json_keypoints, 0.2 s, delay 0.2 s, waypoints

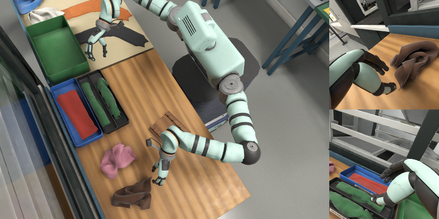R 602 -157 1022, 15 54 -83, 98 6 21, 39, tips 13 14 105, 18 65 106, 4 65 106. L 617 380 879, 37 -8 -93, -35 -94 -5, 29, tips 12 -19 104, 17 -60 105, 3 -60 105. Base. Camera 741 506 1938, -27 -31 -91, -87 49 8
{"right": {"points": [584.4, -222.1, 1121.8, 573.4, -159.0, 1016.2, 630.9, -155.4, 1028.8], "thumb": [12.7, 13.6, 104.5], "index": [17.9, 65.1, 105.5], "middle": [3.6, 65.3, 105.6]}, "left": {"points": [572.7, 389.6, 990.5, 608.4, 356.8, 878.0, 625.3, 402.7, 880.6], "thumb": [12.3, -18.6, 104.0], "index": [17.5, -60.1, 105.3], "middle": [3.3, -60.3, 105.3]}, "base": [0.0, 0.0, 0.000]}

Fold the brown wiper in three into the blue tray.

{"right": {"points": [584.7, -222.1, 1121.7, 573.5, -159.0, 1015.9, 631.4, -155.4, 1028.6], "thumb": [12.9, 13.7, 104.5], "middle": [3.6, 64.9, 105.6]}, "left": {"points": [576.9, 389.3, 980.5, 612.5, 356.4, 868.0, 629.5, 402.5, 870.6], "thumb": [12.5, -18.7, 104.0], "middle": [3.3, -59.4, 105.2]}, "base": [0.2, -0.7, 0.000]}
